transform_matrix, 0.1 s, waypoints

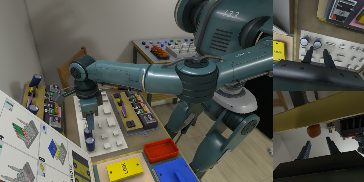R 346 -241 61, 99 -14 -6, 14 99 0, 52. L 573 40 81, 0 0 -100, 0 -100 0, 34. Base. Camera 609 520 534, -32 -76 -56, -94 35 6
right matrix: -0.057 0.140 0.989 0.346 0.003 0.990 -0.140 -0.241 -0.998 -0.005 -0.057 0.061; gripper: 0.052
left matrix: 1.000 0.000 -0.004 0.573 0.000 -1.000 -0.002 0.040 -0.004 0.002 -1.000 0.081; gripper: 0.034
base: 0.000 0.000 0.000

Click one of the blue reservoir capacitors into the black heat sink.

right matrix: -0.059 0.131 0.990 0.346 -0.008 0.991 -0.132 -0.242 -0.998 -0.016 -0.057 0.061
left matrix: 1.000 0.012 0.003 0.582 0.012 -1.000 0.001 0.045 0.003 -0.001 -1.000 0.075
